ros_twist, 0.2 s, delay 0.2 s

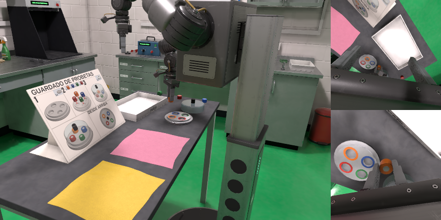R 360 -219 94, 1 0 -100, 79 -62 0, 28. L 541 -37 364, 1 0 -100, 68 -73 1, 110. Base. Camera -271 959 532, 46 -81 -36, -87 -50 3

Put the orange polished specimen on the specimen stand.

right_twist: {linear: {x: -0.093, y: 0.131, z: 0.001}, angular: {x: 0.00, y: 0.01, z: 0.32}}
right_gripper: {position: 0.018}
left_twist: {linear: {x: 0.000, y: 0.000, z: 0.000}, angular: {x: 0.00, y: 0.00, z: 0.00}}
left_gripper: {position: 0.110}
cmd_vel: {linear: {x: 0.000, y: 0.000}, angular: {z: 0.00}}
